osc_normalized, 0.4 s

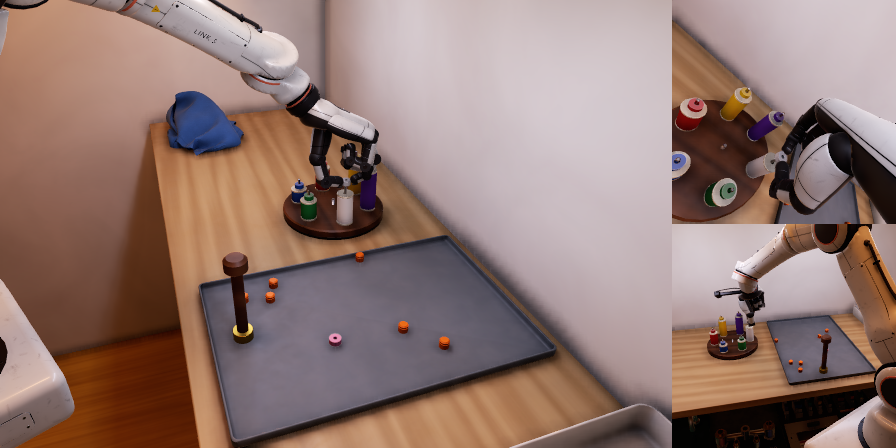R 771 -14 107, -3 -15 -99, 92 -40 3, 5, tips 25 48 154, 26 84 156, 9 64 89, -15 61 79, -31 59 72. Base. Camera 112 -676 603, 58 62 -53, 73 -68 1

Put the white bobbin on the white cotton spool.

[-0.005, -0.002, -0.061, 0.000, 0.000, 0.000, 1.00, 0.000, 0.000, 0.000, 0.000, 0.000, 0.000, 0.000, 0.000, 0.000, 0.000, 0.000, 0.000, 0.000, 0.000, 0.000, 0.000, 0.000, 0.000]
